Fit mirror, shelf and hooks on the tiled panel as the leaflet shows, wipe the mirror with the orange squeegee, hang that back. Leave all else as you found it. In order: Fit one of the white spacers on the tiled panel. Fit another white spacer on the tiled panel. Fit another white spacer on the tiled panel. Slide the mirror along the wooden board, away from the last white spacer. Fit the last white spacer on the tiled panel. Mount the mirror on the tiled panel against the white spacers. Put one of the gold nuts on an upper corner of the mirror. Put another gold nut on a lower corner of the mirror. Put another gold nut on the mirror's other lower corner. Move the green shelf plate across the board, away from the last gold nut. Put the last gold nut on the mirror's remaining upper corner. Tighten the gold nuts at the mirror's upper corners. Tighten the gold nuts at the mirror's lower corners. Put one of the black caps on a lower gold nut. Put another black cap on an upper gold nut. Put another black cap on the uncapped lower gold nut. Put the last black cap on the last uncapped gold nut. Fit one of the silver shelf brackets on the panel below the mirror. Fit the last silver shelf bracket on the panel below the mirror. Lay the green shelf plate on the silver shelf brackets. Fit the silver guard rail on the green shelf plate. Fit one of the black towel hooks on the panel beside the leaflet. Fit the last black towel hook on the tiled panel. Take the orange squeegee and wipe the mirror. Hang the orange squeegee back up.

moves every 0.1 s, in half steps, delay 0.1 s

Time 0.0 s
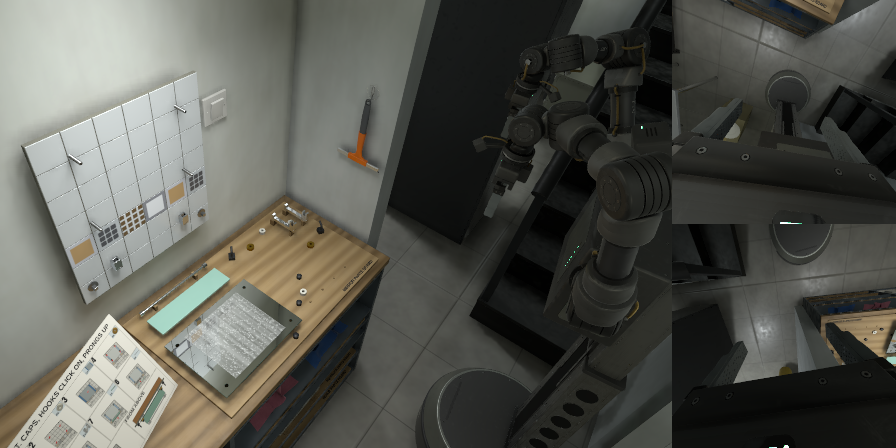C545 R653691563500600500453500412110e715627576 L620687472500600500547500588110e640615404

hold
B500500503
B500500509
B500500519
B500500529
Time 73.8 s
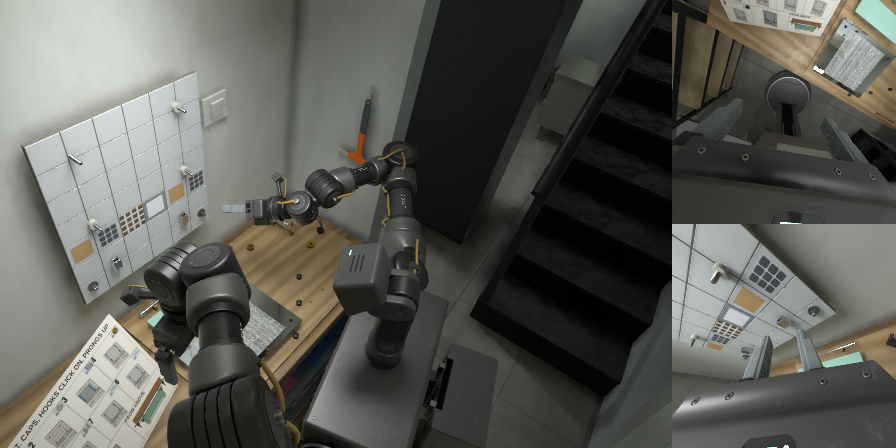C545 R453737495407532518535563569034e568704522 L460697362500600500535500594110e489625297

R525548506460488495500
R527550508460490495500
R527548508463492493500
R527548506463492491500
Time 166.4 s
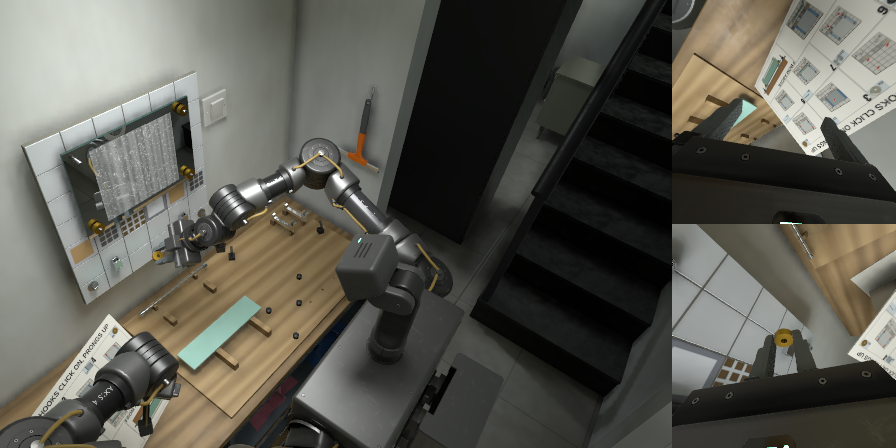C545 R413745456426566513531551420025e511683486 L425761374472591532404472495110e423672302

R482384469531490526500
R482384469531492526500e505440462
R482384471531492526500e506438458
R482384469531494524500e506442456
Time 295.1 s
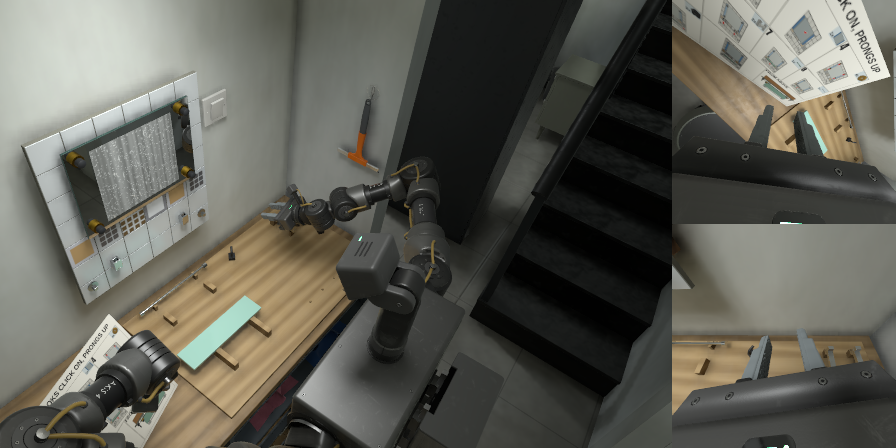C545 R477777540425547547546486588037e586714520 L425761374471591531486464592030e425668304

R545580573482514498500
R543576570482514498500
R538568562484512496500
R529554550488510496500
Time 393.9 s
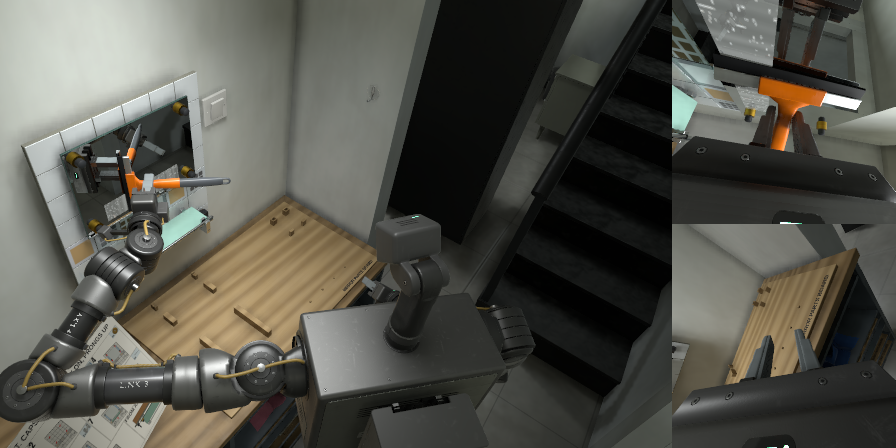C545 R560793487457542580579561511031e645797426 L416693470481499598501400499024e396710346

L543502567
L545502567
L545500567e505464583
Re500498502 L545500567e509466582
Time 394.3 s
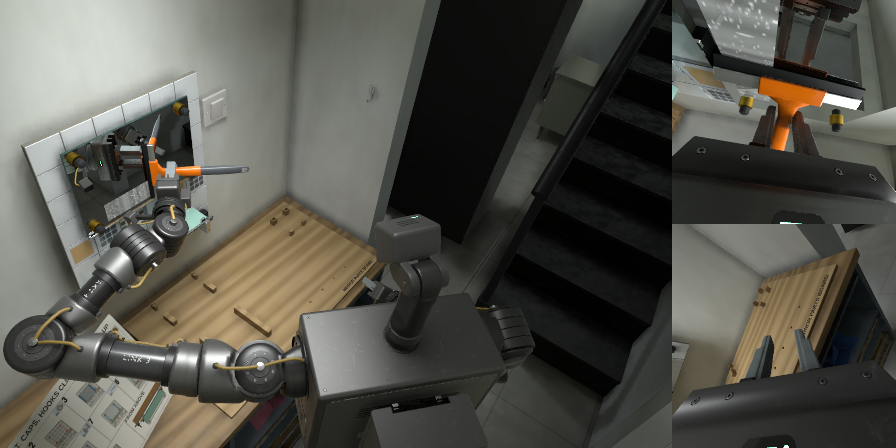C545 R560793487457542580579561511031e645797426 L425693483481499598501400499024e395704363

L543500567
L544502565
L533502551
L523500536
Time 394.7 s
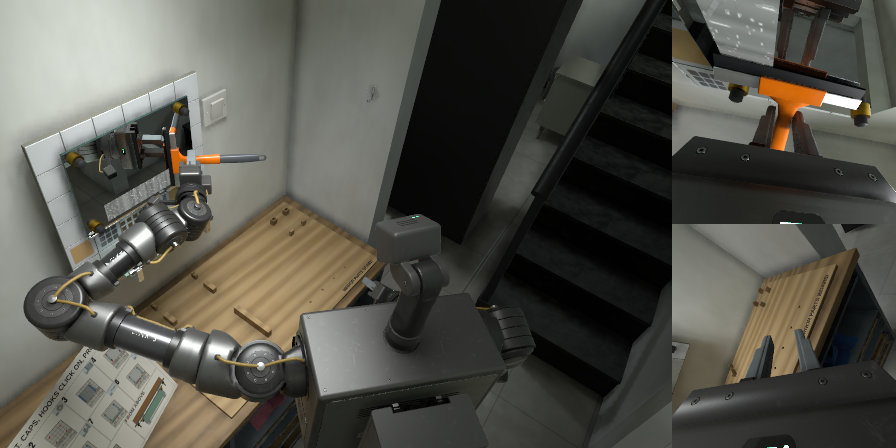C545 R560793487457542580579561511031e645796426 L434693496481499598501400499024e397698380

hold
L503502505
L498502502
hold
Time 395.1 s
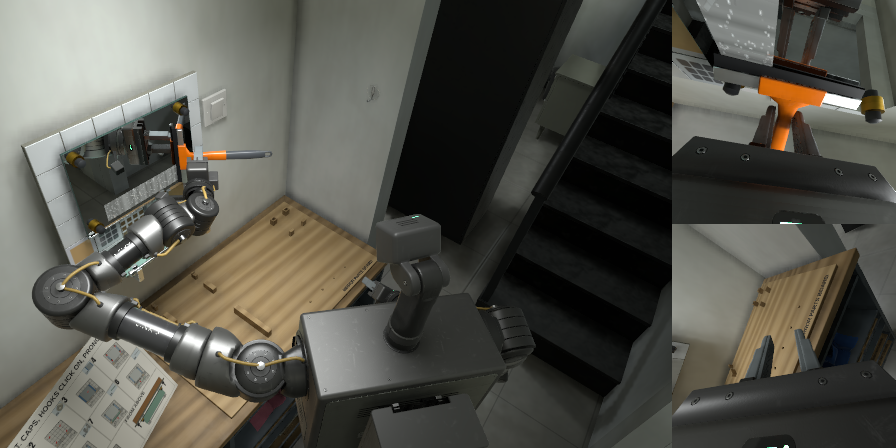C545 R560793487457542580579561511031e645796426 L436693498481499598501400499024e399697386

hold
hold
hold
hold
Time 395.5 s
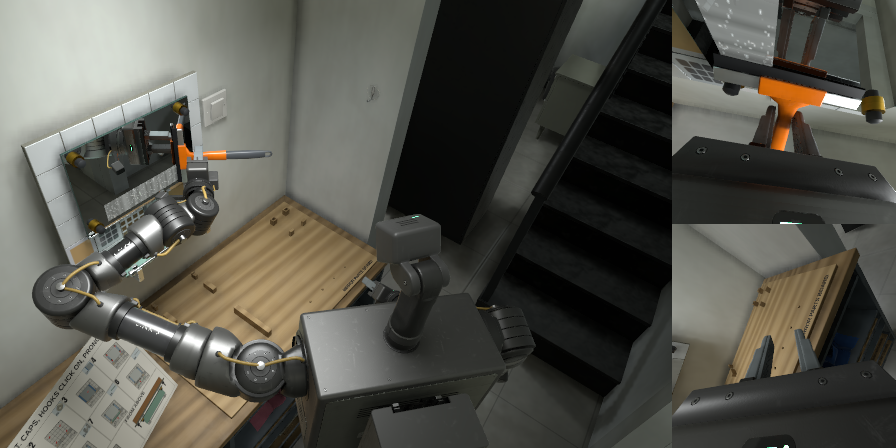C545 R560793487457542580579561511031e645796426 L436693499481499598501400499024e399697386

hold
hold
L505502495
L512502487
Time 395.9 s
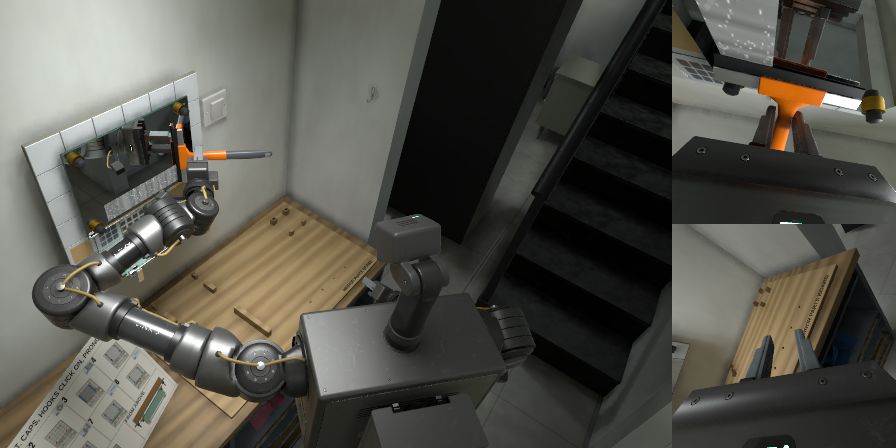C545 R560793487457542580579561511031e645796426 L436693499481499598501400499024e399697386

L526500473
L534498458
L523498437
L499498421502500500500
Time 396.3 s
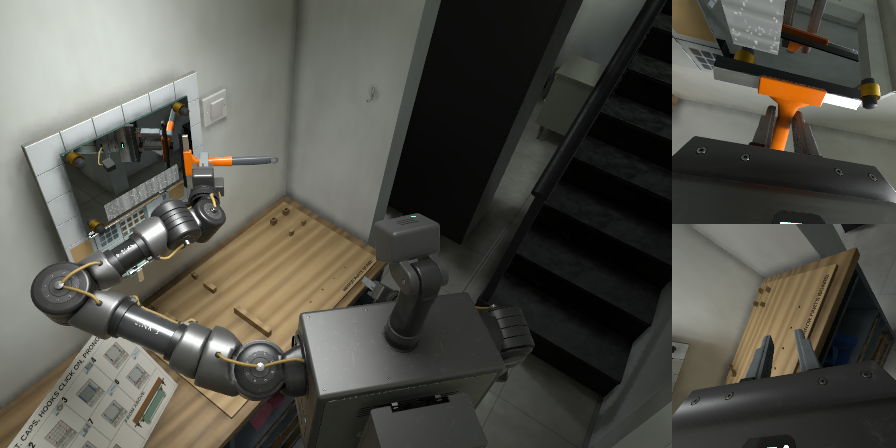C545 R560793487457542580579561511031e645796426 L441694492482500598500400500024e399694385

L466500413
L440502409502500500500
L430502408502500500500
L430500408
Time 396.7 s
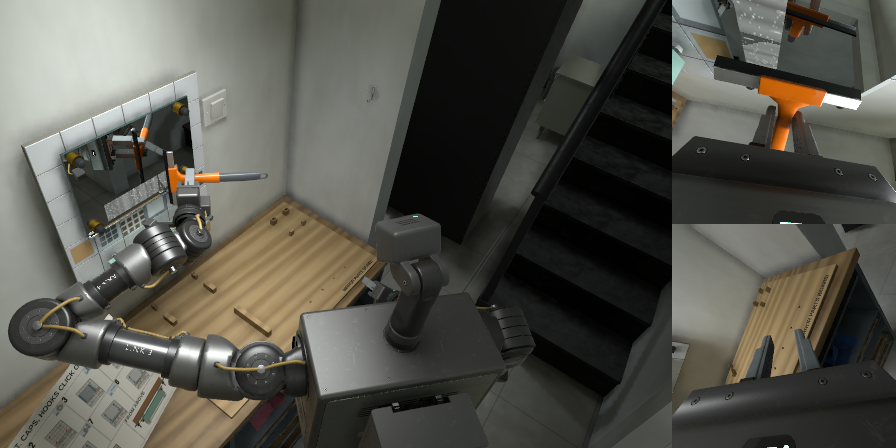C545 R560793487457542580579561511031e645796426 L434694475482499598501400499024e396699369

L434500410502500500500
L437500415504500501500
R502500500 L444500426504502501500e529568389
R500500500 L450500437e530558415
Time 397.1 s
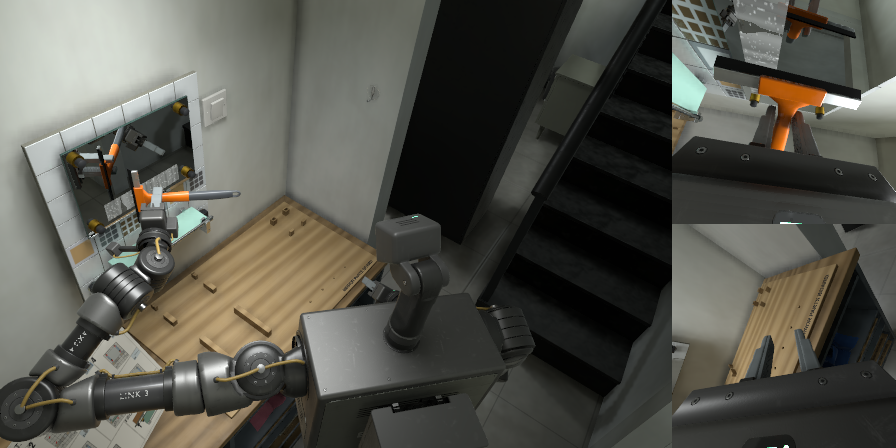C545 R560793487456542580579561511031e645796426 L420694457482497598501400497024e397712340

L466500457
L481502475
L493498491
hold
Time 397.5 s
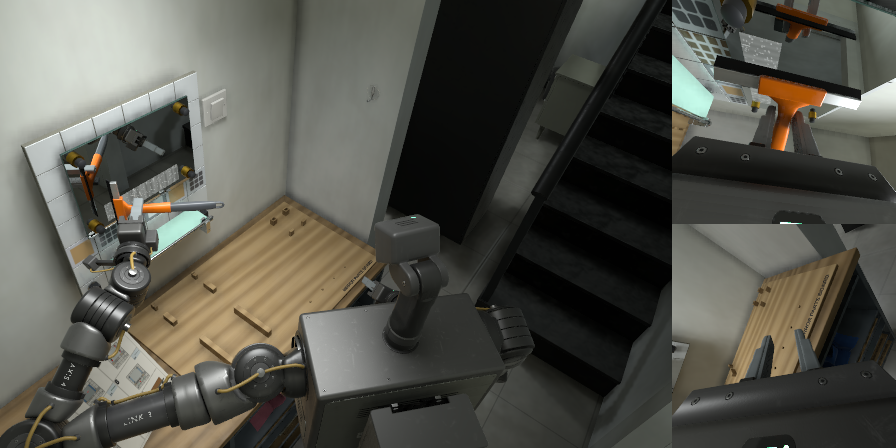C545 R560793487457542580579561511031e645797426 L414694448483496598501400497024e402721327

hold
hold
hold
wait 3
L487500506502498500500
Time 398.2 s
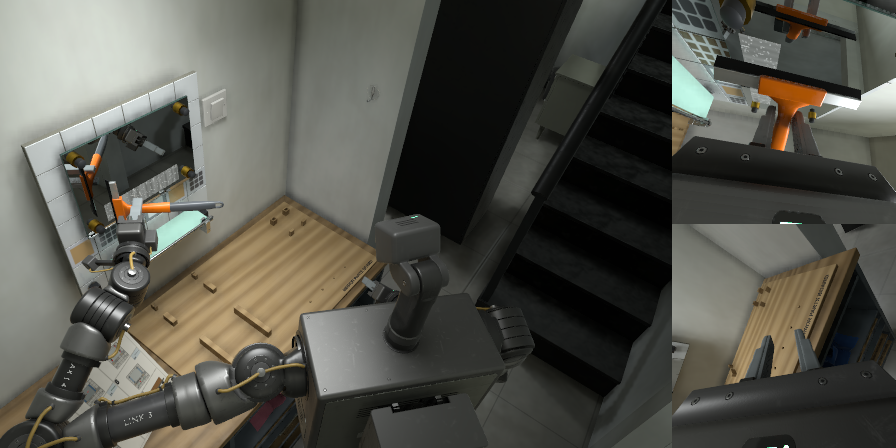C545 R560793487457542580579561511031e645797426 L414694448483497598501400497024e402721326

L472500514
L463500521500498500500
L463500523500498500500
L471500522
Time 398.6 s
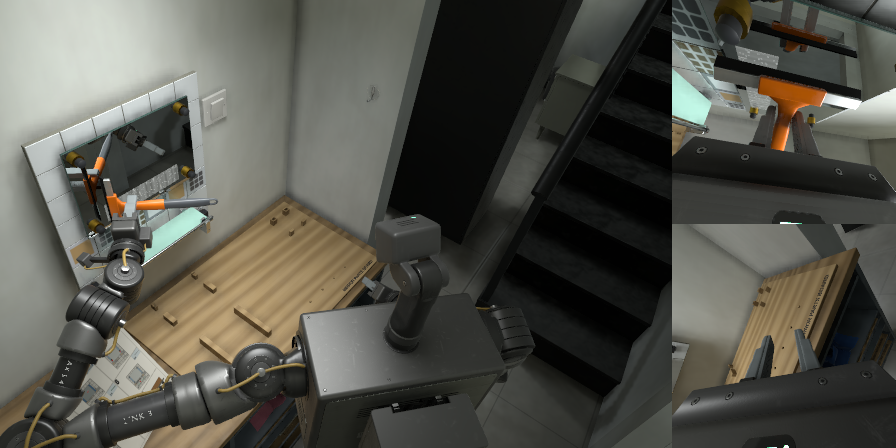C545 R560793487457542580579561511031e645797426 L409694451481496598501400496024e402721327

L483500520
L502500527
L515500536
L529500554
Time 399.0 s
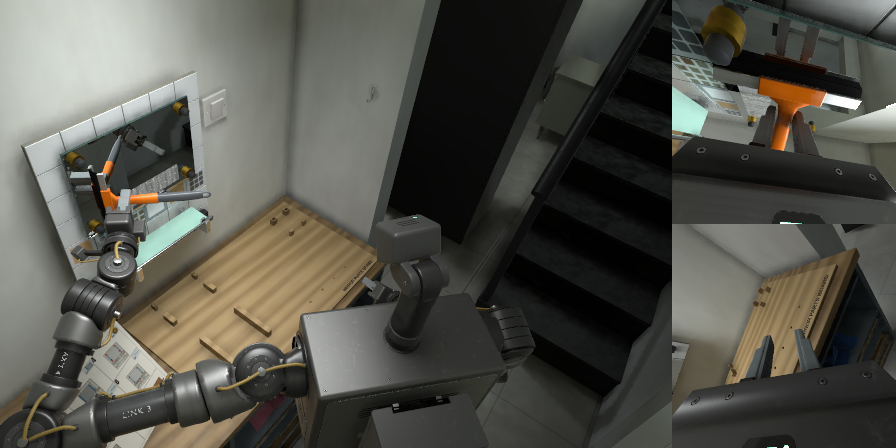C545 R560793487457542580579561511031e645797426 L406694455481496598501400496024e401719330

L540500564
L545500567
L548500565
L544500565
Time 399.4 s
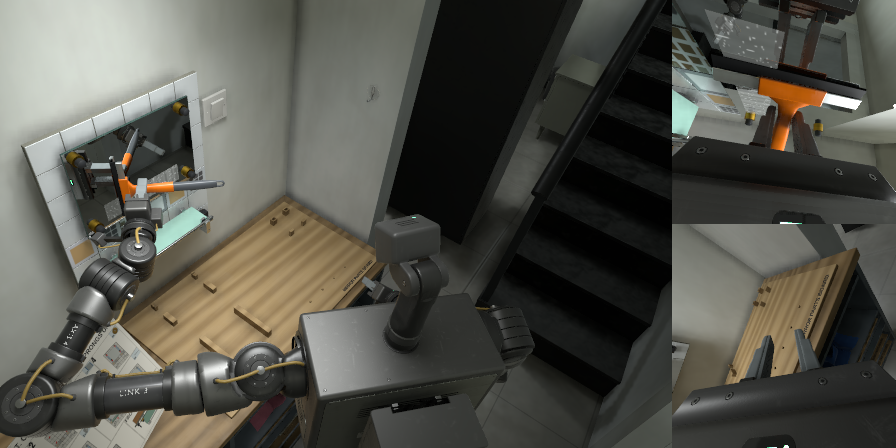C545 R560793487457542580579561511031e645797426 L413694467480496598501400496024e397712343

L542500564
L544500565
L544500563e499466581
L544498565e505462581
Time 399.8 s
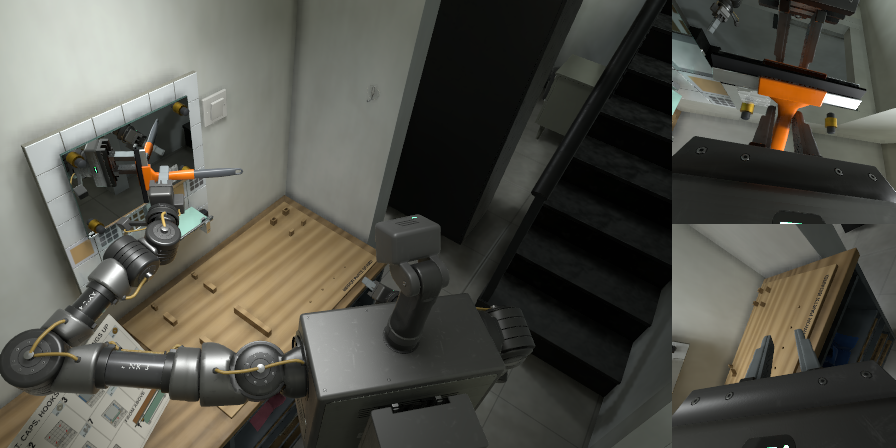C545 R560793487457542580579561511031e644797426 L422694479480496598501400496024e395705359

Re500500500 L544498565
L544500565
L540500562
L532502547
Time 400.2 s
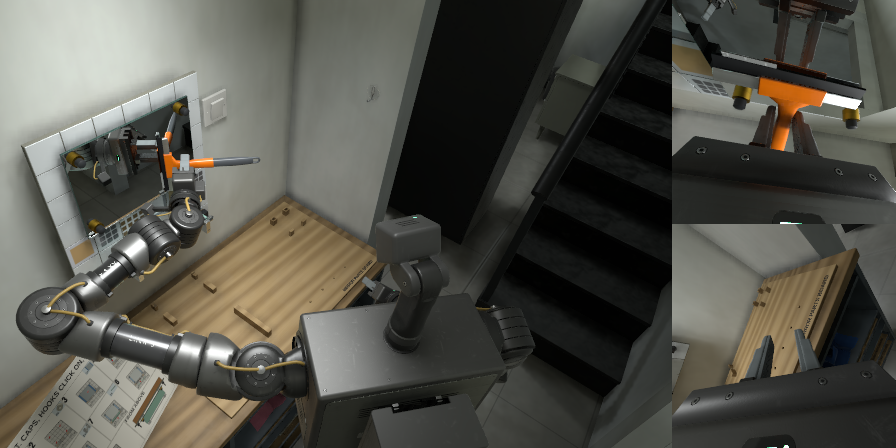C545 R560793487457542580579561511031e645797426 L431694492480496598501400496024e397698376

L522500531
L510500516
hold
hold
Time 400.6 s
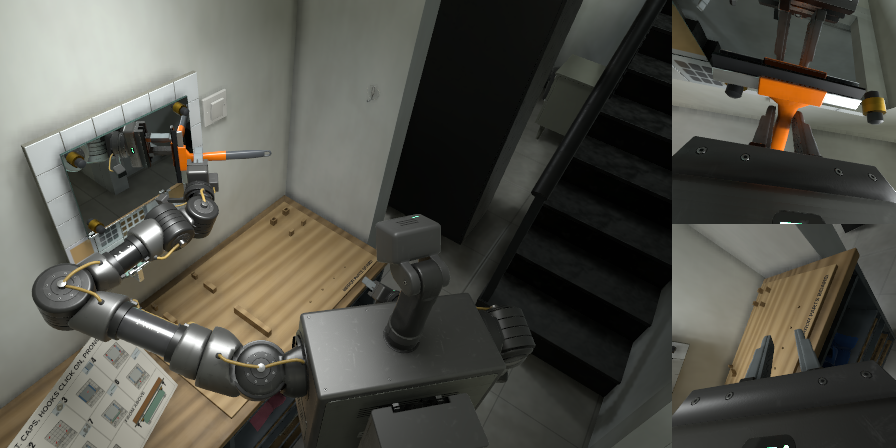C545 R560793487457542580579561511031e645797426 L436694499480496598501400496024e399696385

hold
hold
hold
hold
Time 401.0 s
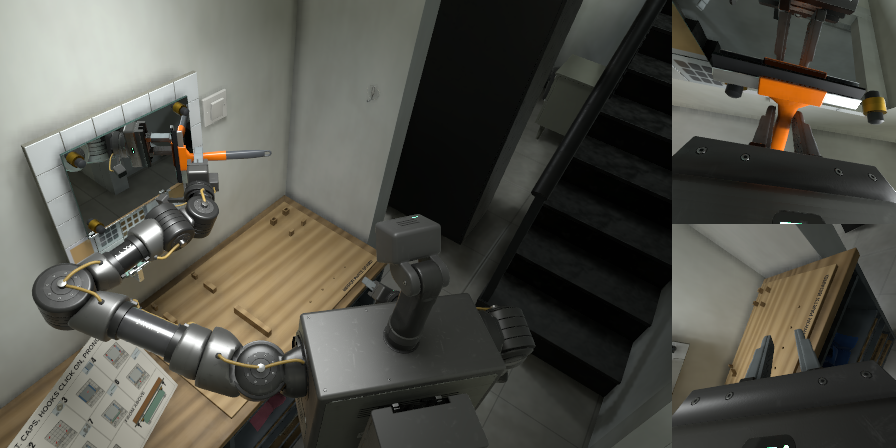C545 R560793487457542580579561511031e645797426 L436694499480496598501400496024e399696385

L505498495
L512498486
L528498472
L542500461
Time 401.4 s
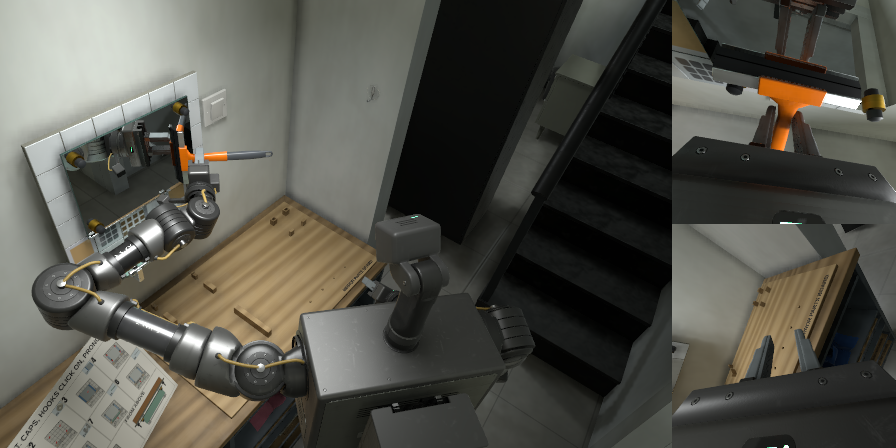C545 R560793487457542580579561511031e645797426 L437694498481496598501400496024e399695385

L559504470501504492500
L568508493502510482500
L572516520504514472500
L571520540503518466500
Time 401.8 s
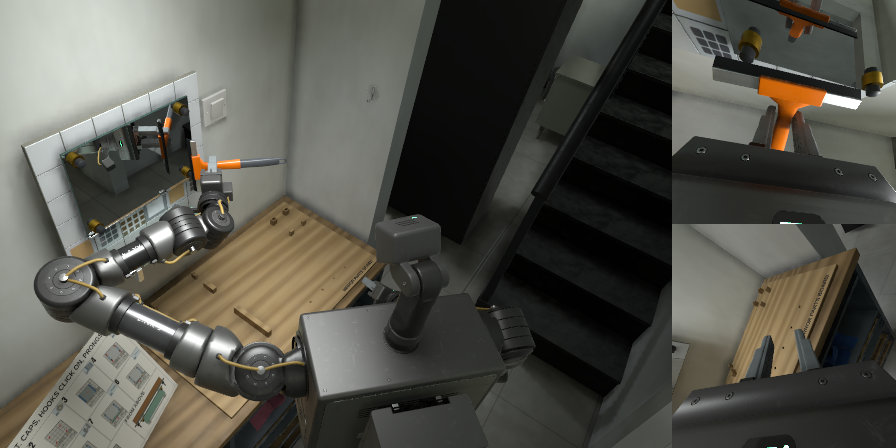C545 R560793487457542580579561511031e645797426 L448695493484496599495400495024e400692388

L570520546503520464500e516516559
L570518546503520464500
L573518544501520464500
L573518544501520464500
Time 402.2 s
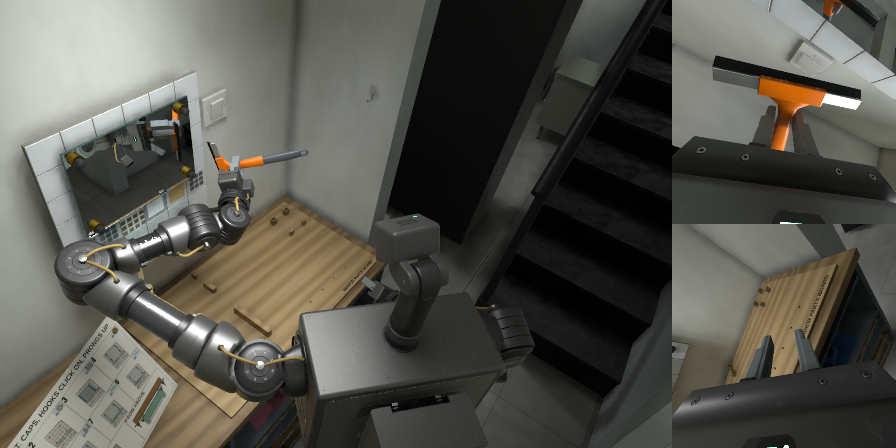C545 R560793487457542580579561511031e645797426 L462699502495497600470405496024e404695400

L573518544499518466500
L571518544497518465500
L571518544497520463500e529516552
L571520544497520465500e533518553
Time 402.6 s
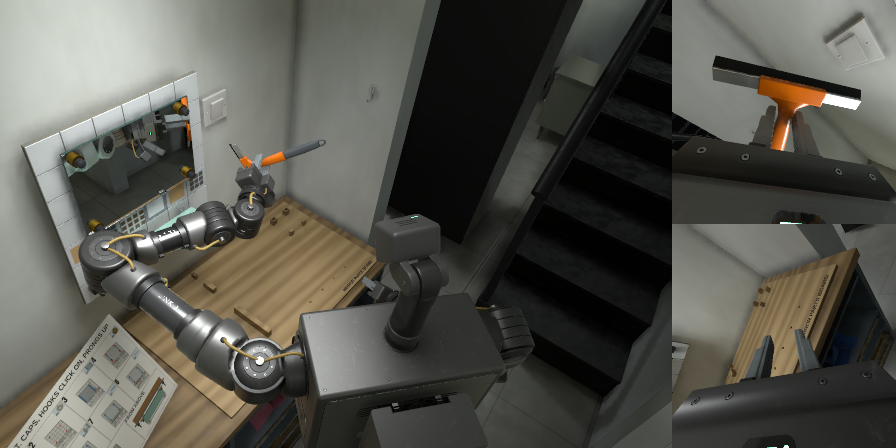C545 R560793487457542580579561511031e644797426 L477703511508498600447415502024e409699412

L571520544495518465500e533526553
L568520546493518465500e535528551
L568524548491518464500e538526550
L570524550491520464500e544528550
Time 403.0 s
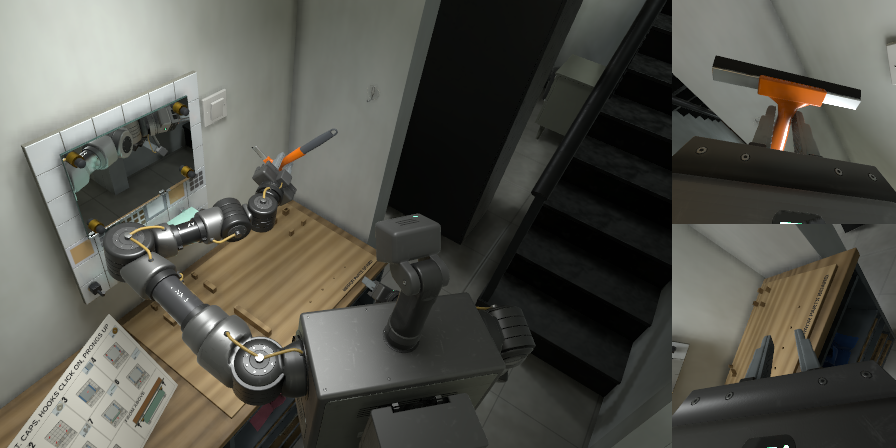C545 R560793487457542580579561511031e645796426 L491707520520498598428432514024e416704423

L572524550491518464500
L572526552488518466500
L573530556486518468500
L573530558486518468500
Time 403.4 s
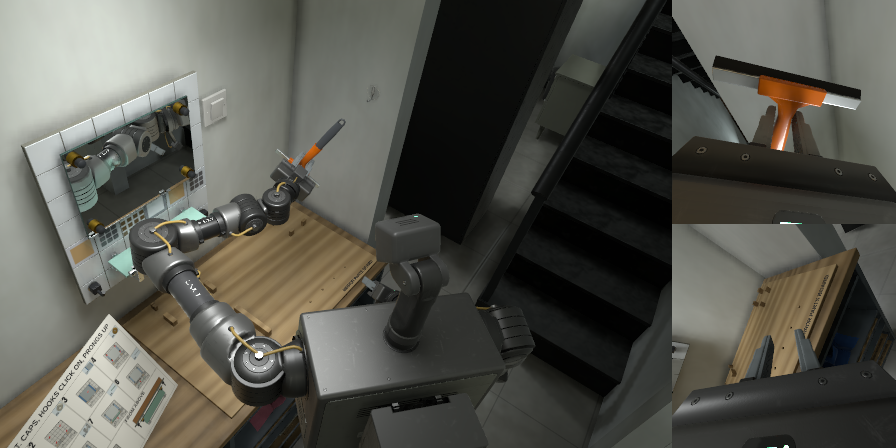C545 R560793487457542580579561511031e645797426 L506713531533499595416453528024e426710433

L573530558486518468500
L571530556484518468500
L571530556482518467500
L569530558482518469500
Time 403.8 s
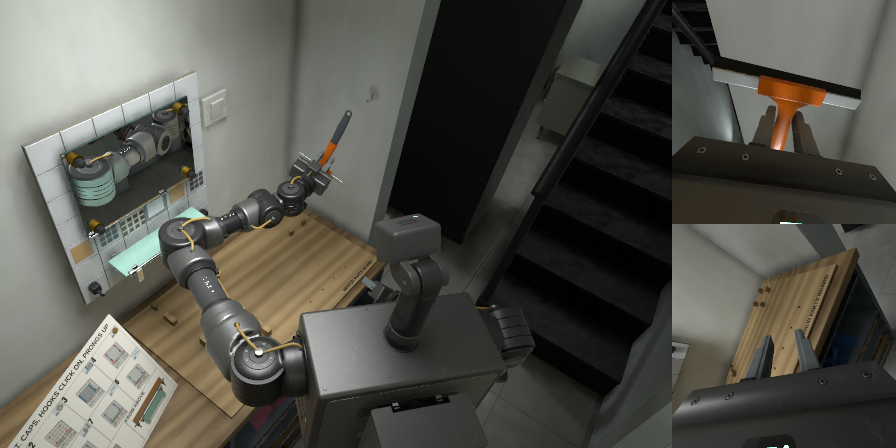C545 R560793487457542580579561511031e645797426 L521719543544500590413477543024e438718443

L566528562485514476500
L562524565488510482500
L552518562
L543512554
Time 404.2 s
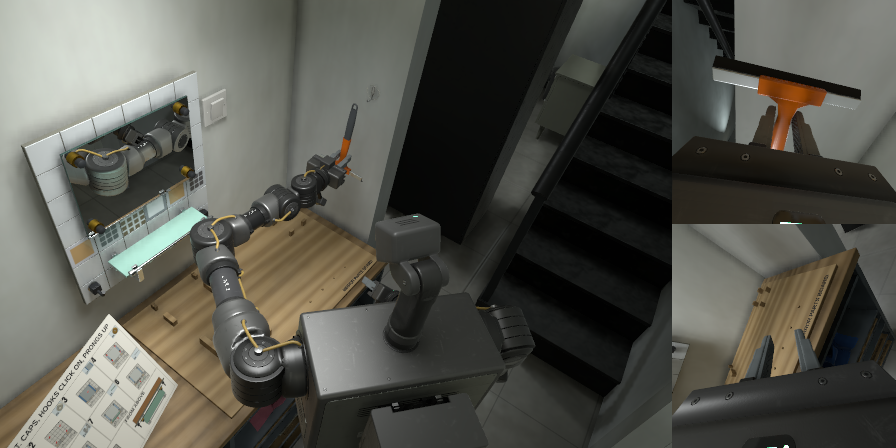C545 R560793487457542580579561511031e645797426 L535725556554500584416498554024e454723450

L529506540
L519502527
L506500515
L501500506500500500500
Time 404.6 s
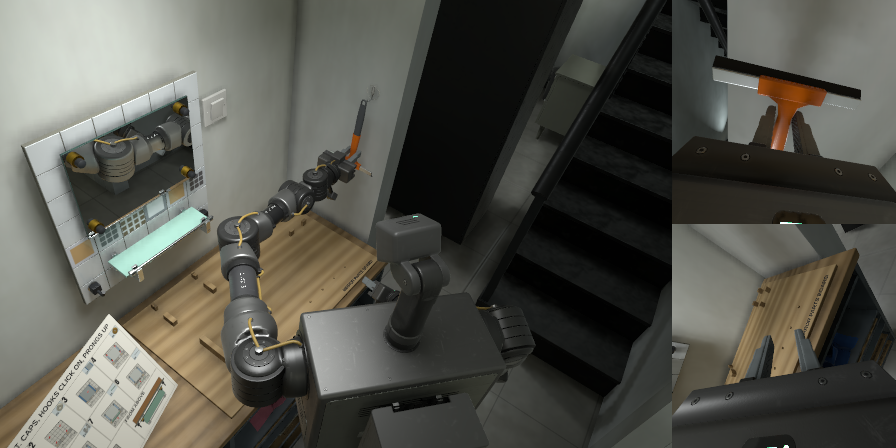C545 R560793487457542580579561511031e645797426 L542727565554500584416500554024e468724454

hold
hold
hold
L503498505502500498500
L507496509506500497500
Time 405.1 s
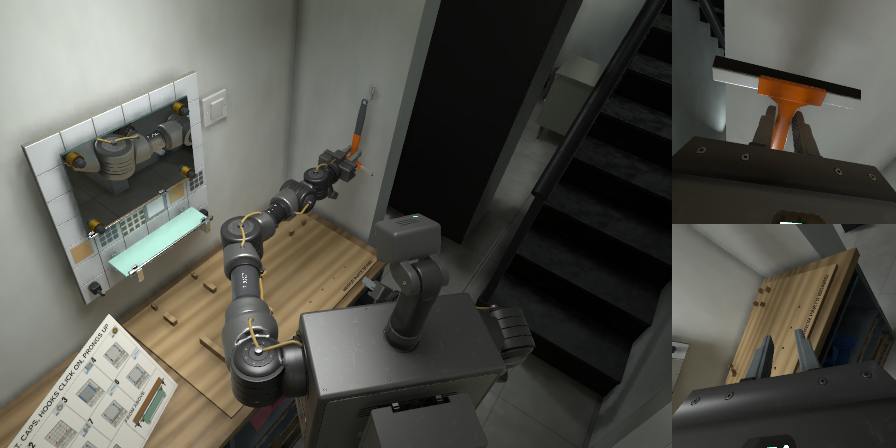C545 R560793487457542580579561511031e645796426 L542727565554500584416500554024e469724455

L512498514509500495500
L512498518509500495500
L514500518
L512504516502498498500
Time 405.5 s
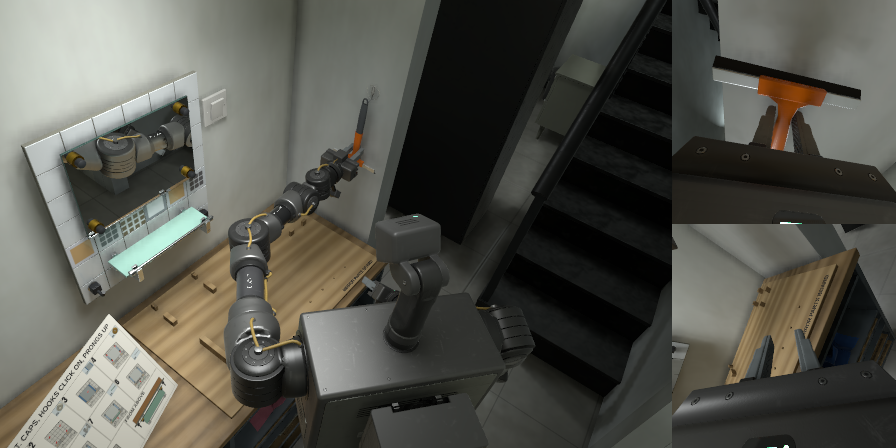C545 R560793487457542580579561511031e645796426 L544727568554495584416499555024e474726456

L512506514
L510510514
L509512511
L507516509
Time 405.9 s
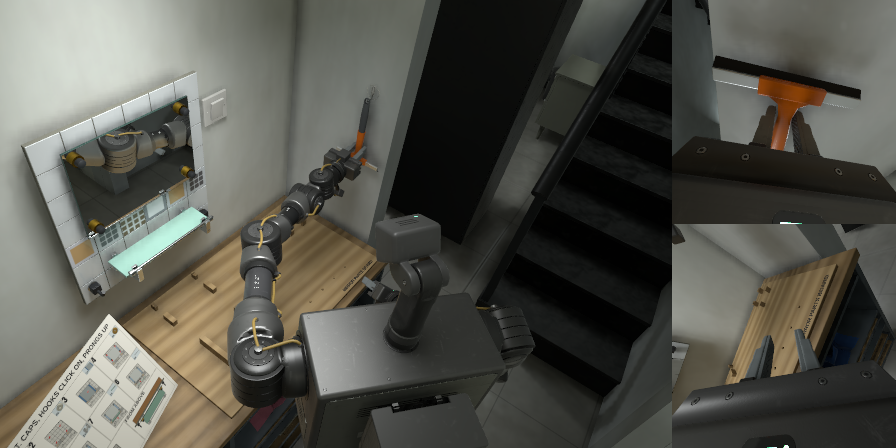C545 R560793487457542580579561511031e645796426 L546728571554493584416500554024e482727456

L503512505500500500500
L502508500
hold
hold
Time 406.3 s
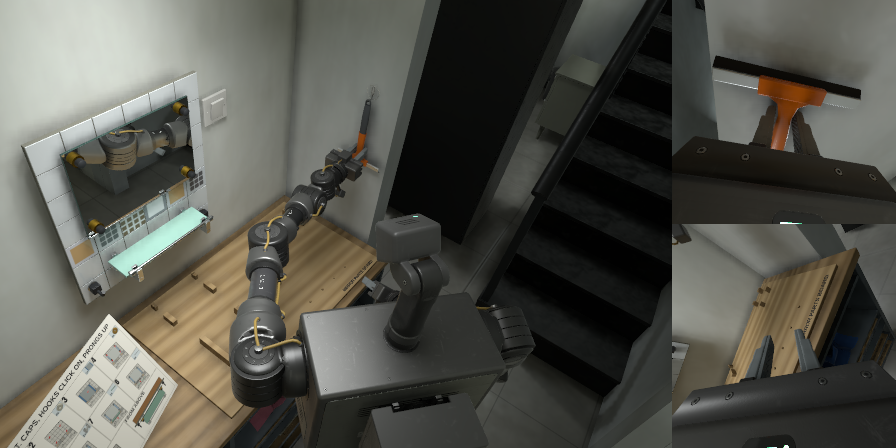C545 R560793487457542580579561511031e645796426 L548730573554493584416500554024e485728456

hold
L500502500
L498500500500500502524
hold
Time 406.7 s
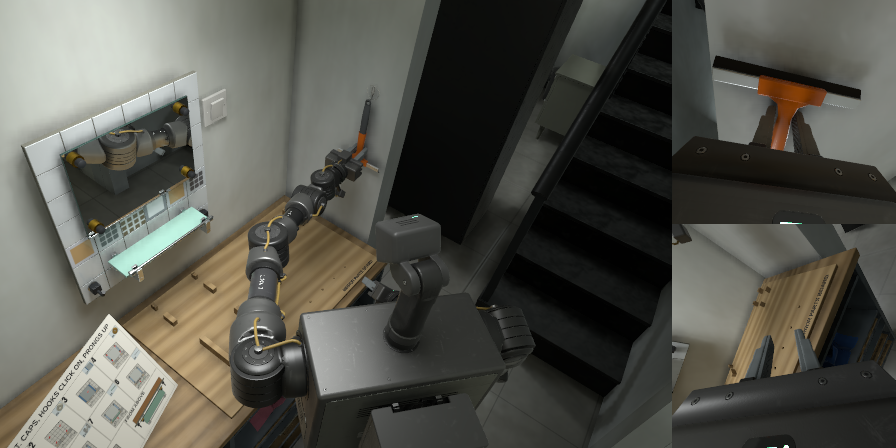C545 R560793487457542580579561511031e645796426 L548730573554493584416500554024e485728456

hold
hold
hold
hold
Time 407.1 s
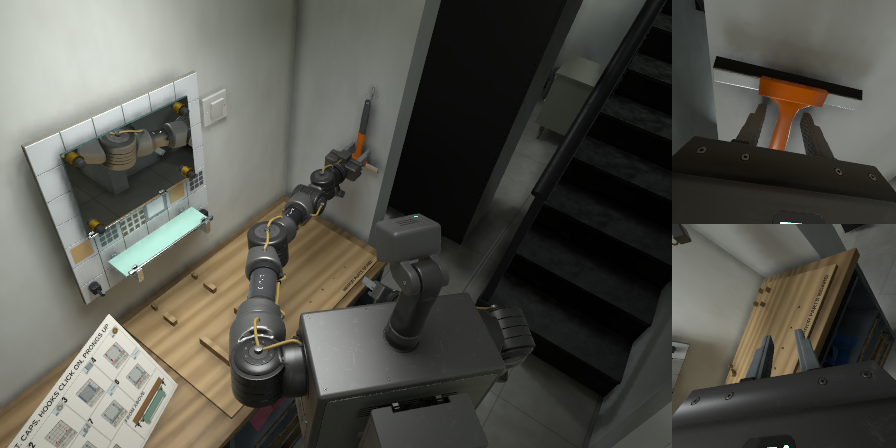C545 R560793487457542580579561511031e645796426 L547730573554494584416500554048e485728456

L480492471
L460486442
L444482426
L446482424e387490472
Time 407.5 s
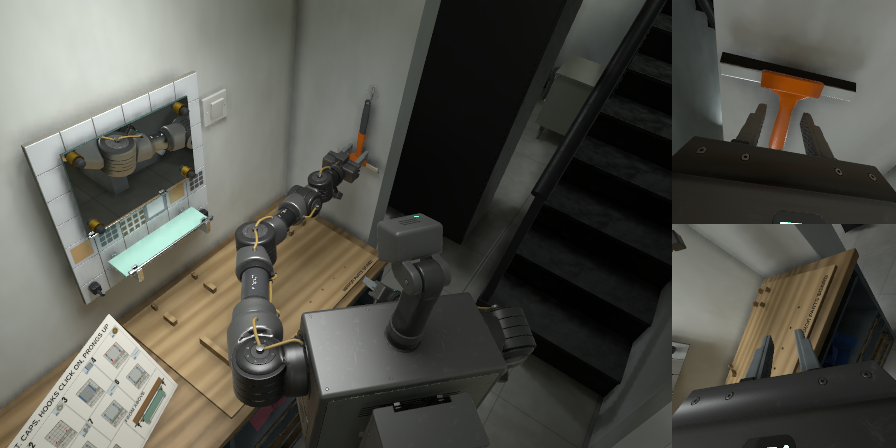C545 R561793488456542580579561511031e645796426 L544729568553494584415499553048e473728455

L457484433
L467486445500502500500
L475490460
L481492473
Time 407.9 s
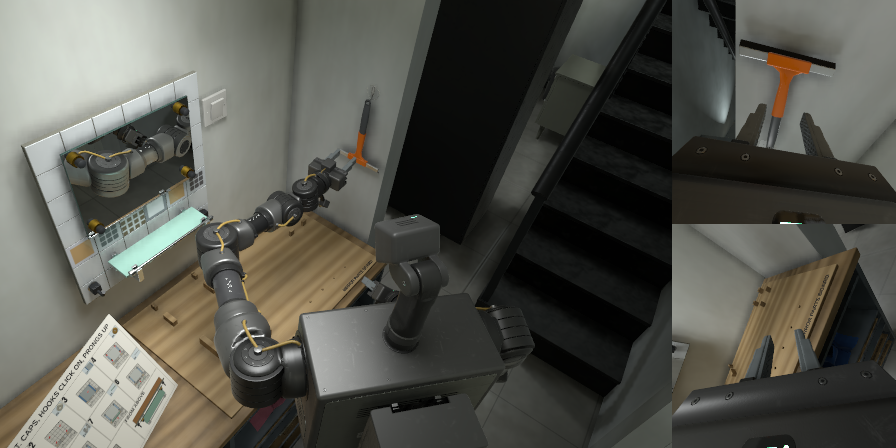C545 R560793487457542580579561511031e645797426 L534725554553494584416500554048e453727449

L490496484
L495498493
hold
hold
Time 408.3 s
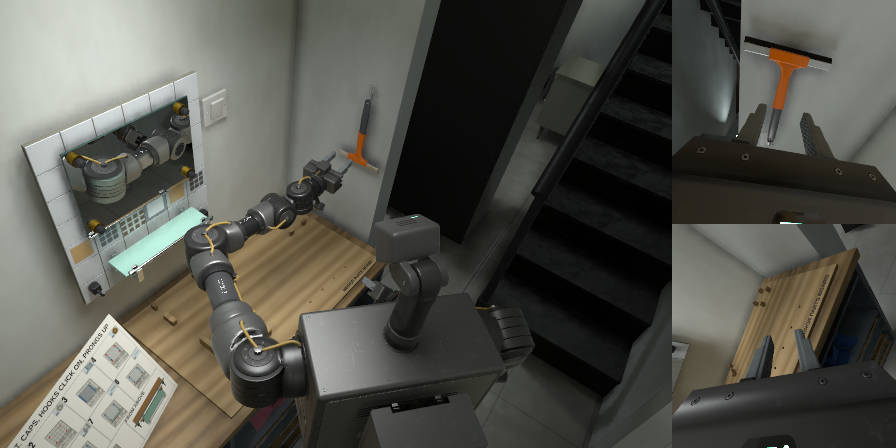C545 R560793487457542580579561511031e645797426 L531724550554494584416500554048e449726447

hold
hold
hold
hold
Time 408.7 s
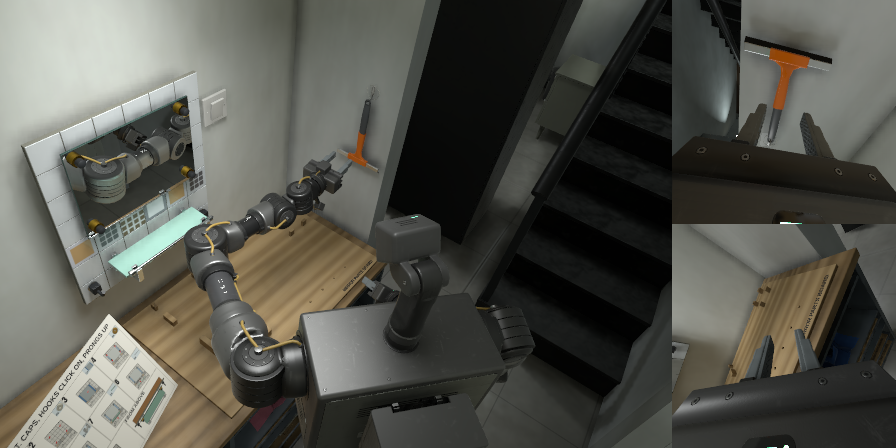C545 R560793487457542580579561511031e645797426 L531724550554494584416500554048e449726447

hold
hold
hold
hold
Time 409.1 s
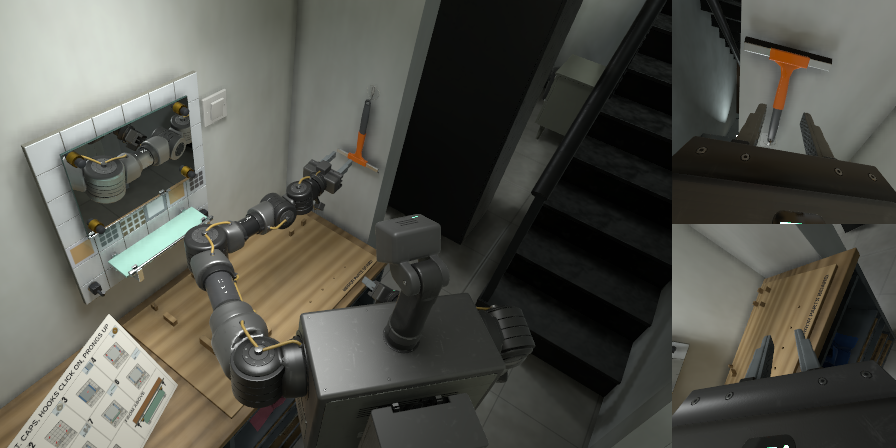C545 R560793487457542580579561511031e645797426 L531725550554494584416500554048e449726447

done
